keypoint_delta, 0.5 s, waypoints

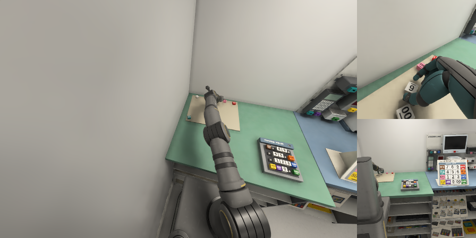R 285 606 688, -6 82 57, 99 0 11, 20, tips 12 17 104, 13 62 105, 5 36 62. Base. Camera 638, 0 77 64, 100 0 0

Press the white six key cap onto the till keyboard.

R500507500496499500505499501t500500500i500500500m500500500 B500500500
